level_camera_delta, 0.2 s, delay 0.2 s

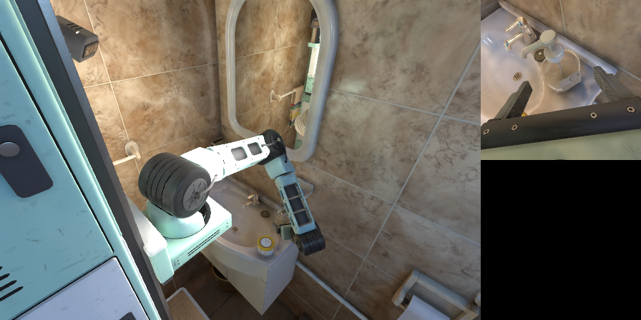R 196 768 639, -12 58 81, 99 0 15, 101. Camera 1651, 0 57 82, 100 0 0

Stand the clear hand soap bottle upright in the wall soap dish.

R495530538505491500500
